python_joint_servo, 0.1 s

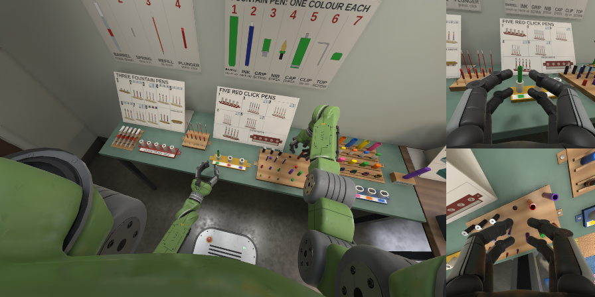R joints 7 14 54 23 144 111 -111, 594 -263 111, 0 0 -100, -38 -92 0, 22, tips 18 -19 147, 18 19 147, -18 19 146, -18 -19 146. L joints -5 -42 24 72 -17 40 85, 431 149 77, 99 -16 -2, -16 -99 0, 26, tips 18 21 147, 18 -21 147, -18 -21 147, -18 21 147. Torso joints 798. Base. Camera 99 15 831, 51 11 -85, 22 -98 0
right.servo_j([0.128, 0.252, 0.938, 0.397, 2.518, 1.934, -1.933])
right.gripper.move(0.022)
right.move_thumb(0.018, -0.019, 0.147)
right.move_index(0.018, 0.019, 0.147)
right.move_middle(-0.018, 0.019, 0.146)
right.move_ring(-0.018, -0.019, 0.146)
left.servo_j([-0.094, -0.725, 0.426, 1.255, -0.291, 0.693, 1.485])
left.gripper.move(0.026)
left.move_thumb(0.018, 0.021, 0.147)
left.move_index(0.018, -0.021, 0.147)
left.move_middle(-0.018, -0.021, 0.147)
left.move_ring(-0.018, 0.021, 0.147)
torso.move(0.798)
base.move(0.000, 0.000, 0.000)

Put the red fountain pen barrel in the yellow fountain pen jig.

right.servo_j([0.175, 0.331, 0.816, 0.376, 2.560, 1.837, -1.933])
right.move_middle(-0.018, 0.018, 0.146)
left.servo_j([-0.092, -0.724, 0.426, 1.254, -0.294, 0.694, 1.487])
left.move_thumb(0.018, 0.021, 0.146)
